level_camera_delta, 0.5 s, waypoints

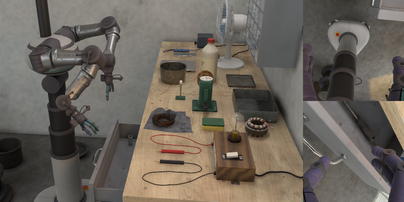R -244 781 1313, 66 74 -11, 55 -59 -59, 46, tips 0 -32 96, 8 25 97, -8 25 97. L -206 753 1625, 0 100 0, -10 0 -100, 83, tips 0 50 96, 8 -49 97, -8 -49 97. Camera 968, 0 44 90, 100 0 0

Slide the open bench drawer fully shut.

R453580504472466500484t500508500i500491500m500491500 L500500500
